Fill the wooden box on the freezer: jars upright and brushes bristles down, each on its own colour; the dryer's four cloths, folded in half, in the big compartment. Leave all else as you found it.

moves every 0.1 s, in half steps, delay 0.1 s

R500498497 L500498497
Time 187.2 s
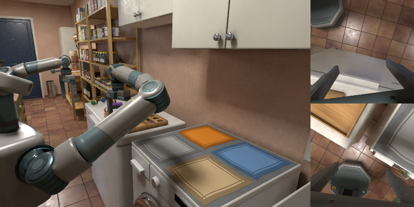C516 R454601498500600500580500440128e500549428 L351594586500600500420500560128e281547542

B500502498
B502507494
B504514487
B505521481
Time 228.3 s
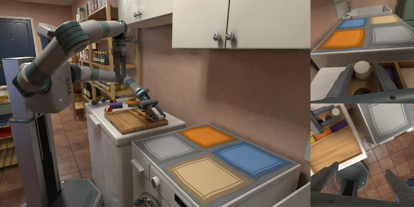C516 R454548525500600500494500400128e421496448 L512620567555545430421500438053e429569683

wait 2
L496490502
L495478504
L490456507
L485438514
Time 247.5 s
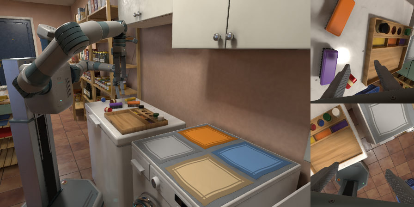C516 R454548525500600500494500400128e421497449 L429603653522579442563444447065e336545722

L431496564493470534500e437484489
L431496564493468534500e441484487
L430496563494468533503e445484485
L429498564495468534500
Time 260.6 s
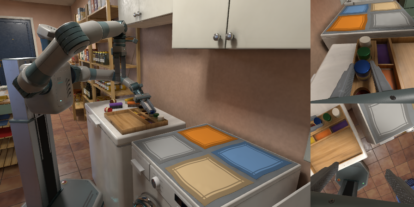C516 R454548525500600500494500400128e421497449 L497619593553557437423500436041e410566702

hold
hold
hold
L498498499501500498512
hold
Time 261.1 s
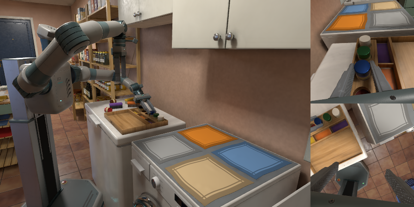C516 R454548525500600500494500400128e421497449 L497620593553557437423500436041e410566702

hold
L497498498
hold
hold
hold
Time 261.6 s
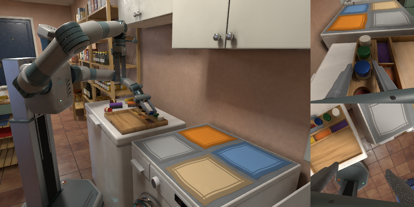C516 R454548525500600500494500400128e421497449 L497620593553557437423500436053e410566702

L496490499
L494478501
L492456504
L490438507502500501500
L481426513504500505500e493452510
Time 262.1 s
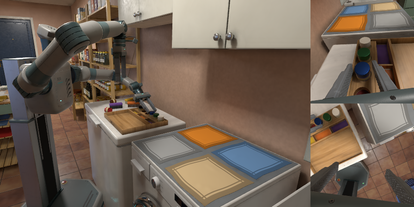C516 R454548525500600500494500400128e421497449 L496616594553557437423500436053e409565703

L467426518506498512500
L449444522512498521500
L435468525518498530503
L426488528523498536500
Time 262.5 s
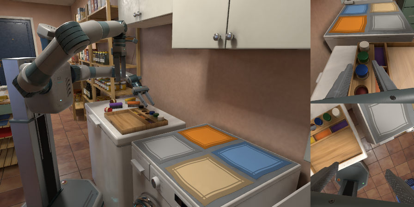C516 R454548525500600500494500400128e421496449 L491606597549563440424497435053e407558705

L421498527526496539500
L420504529526496539500
L419504530526496539500
L419504530526496539500e517464487
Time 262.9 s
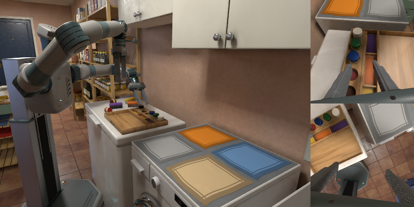C516 R454548525500600500494500400128e421497449 L479606602536579450427491432056e407552705

L418502532528494540504
L418502532528494540500
L418500532529494538505
L419500530529494538500
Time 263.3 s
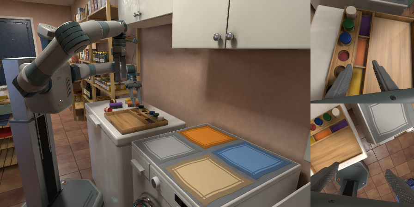C516 R454548525500600500494500400128e421496449 L466607607519591464432486428056e409547704

L419500530530494537506
L418500532530494537500
L418498532530494537500
L418496532530494537500e529474474
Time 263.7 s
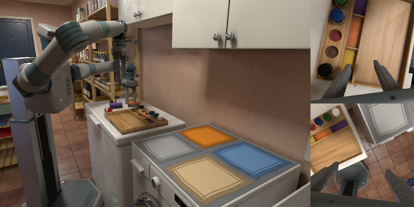C516 R454548525500600500494500400128e421496448 L454607612501598479437484424062e412543701

L419496533530492537503
L419494533531492535500
L419494533531492535500
L418494532531494535500
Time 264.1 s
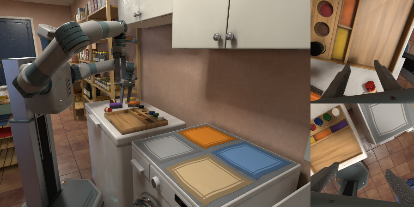C516 R454548525500600500494500400128e421497449 L441607618482598495444485419065e416539698

L418494532533494533500
L419492533533494533500
L421492531533494533504
L421490531534494535500
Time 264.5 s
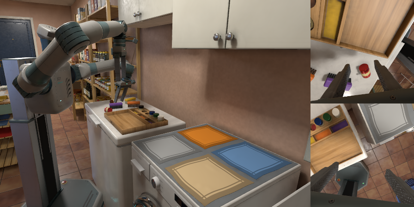C516 R454548525500600500494500400128e421497449 L428606623464593511449490414066e420538694

L421492531534494532500e528498471
L424504529532496531500e528504471
L435518525528496526500
L455528517519498518500
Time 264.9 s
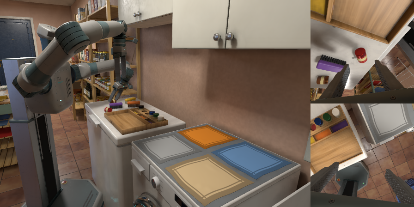C516 R454548525500600500494500400128e421496449 L416606628448581525453497412069e424538691

L474528508
L488520503
hold
hold
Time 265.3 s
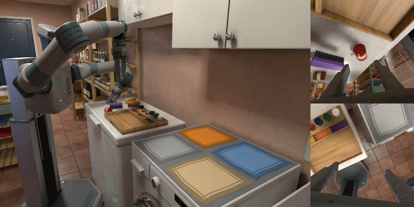C516 R454548525500600500494500400128e421497449 L412610630443576529454499411069e426541689

hold
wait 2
L498504499
L497514500501498498497
L493530503
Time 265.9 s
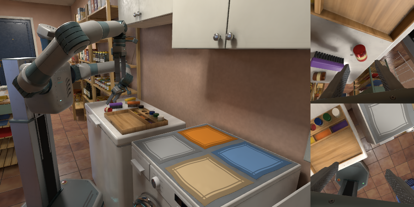C516 R454548525500600500494500400128e421497449 L412611630443576529454499411069e426541689

L492544504
L491552506500498500500
L490556507500496500497
L488558506
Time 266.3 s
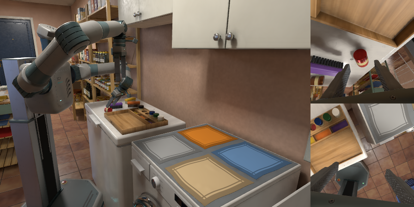C516 R454548525500600500494500400128e421497449 L411618630442576529455500411063e426545689

L488558506501496498500
L491548506
L493534503
L494518501
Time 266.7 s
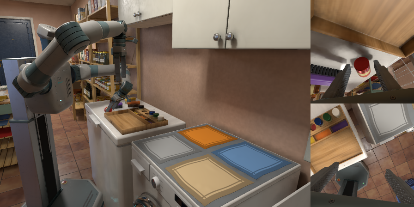C516 R454548525500600500494500400128e421497449 L410627632442576528457501410063e425550690

hold
hold
hold
L498498499500500500496
hold
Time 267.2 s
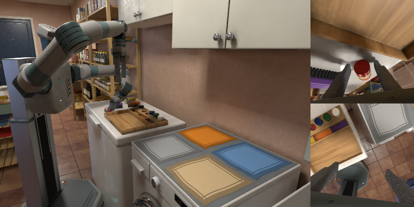C516 R454548525500600500494500400128e421497449 L409629632442577528457501410063e425552690

hold
L498498499500500500496
hold
L498498499500500500496
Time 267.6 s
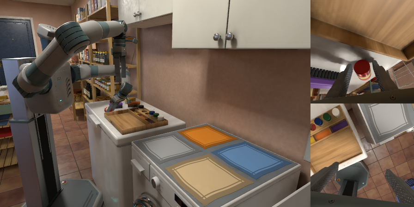C516 R454548525500600500494500400128e421497449 L409629632442576528457500410055e425552690

hold
L498498499500500500496
hold
L498498499500500500496
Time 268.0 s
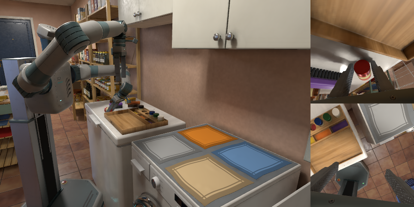C516 R454548525500600500494500400128e421497449 L409629632442576528457500410047e425552690

hold
L498498499500500500496
hold
L497498498501500498496
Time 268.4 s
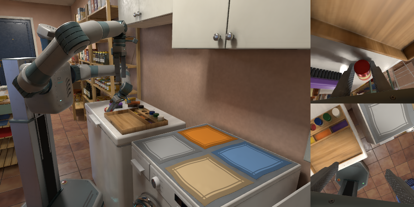C516 R454548525500600500494500400128e421497449 L409629632442576528457500410041e425552690

hold
hold
hold
hold
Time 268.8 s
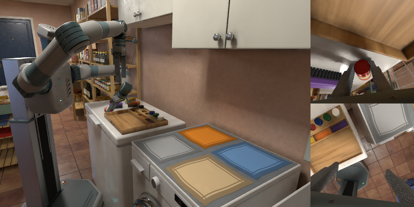C516 R454548525500600500494500400128e421497449 L409629632442577528457501410041e425552690

L498490499
L498478499
L498452499e496470505
L501432498498500499500e494458505
L515420493492500494500
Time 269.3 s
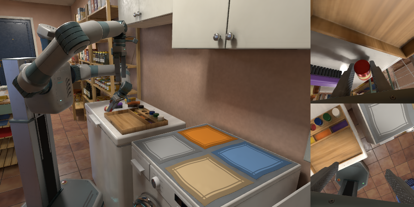C516 R454548525500600500494500400128e421497449 L409626632442577528457501410041e425550691

L531420488487502488500
L550436482477504481500
L564456480473506476500
L572476476469506471500
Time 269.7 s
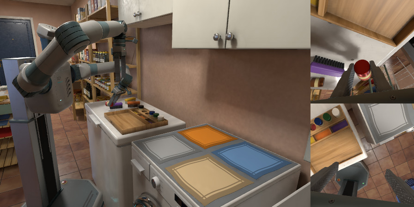C516 R454548525500600500494500400128e421496448 L414614630447582523456497410041e422543693

L576486474469508468500
L579492473467508467500
L579492473467508467500e471494523
L579494473469508465500
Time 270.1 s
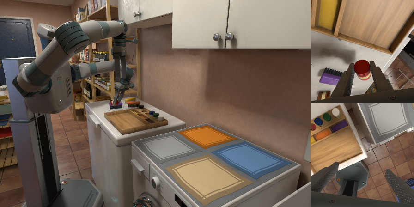C516 R454548525500600500494500400128e421496448 L426611626462592510451490413041e417541697

L579492473469508465500
L579492473470508463500
L579490473470508463500
L580490471470508463500
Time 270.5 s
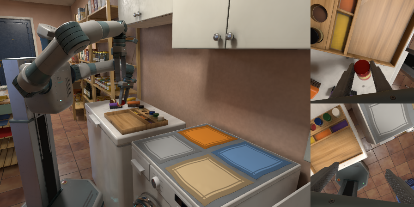C516 R454548525500600500494500400128e421497449 L439610622480598495445485418041e412541701

L580490471470508463500
L582488473471508462500
L580488474471508462500
L580486474474508461500
